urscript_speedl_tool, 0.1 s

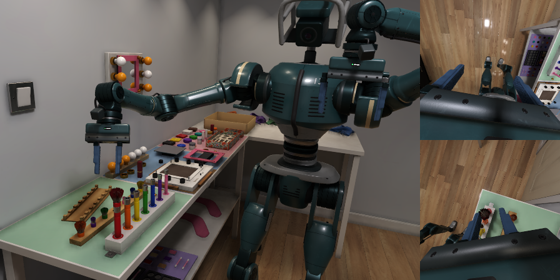R -256 317 775, 6 91 -40, -98 -2 -20, 41. L 329 118 716, 0 100 0, -88 0 48, 110. Base. Camera 556, 1 27 96, 100 -5 0

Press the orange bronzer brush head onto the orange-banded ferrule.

speedl(in_tool([-0.048, 0.052, 0.046, -0.12, 0.33, 0.52]), a=5) # right
rq_move(161) # right
speedl(in_tool([0.000, 0.000, 0.000, 0.00, 0.00, 0.00]), a=5) # left
rq_move(0) # left
set_base([0.000, 0.000, 0.00])
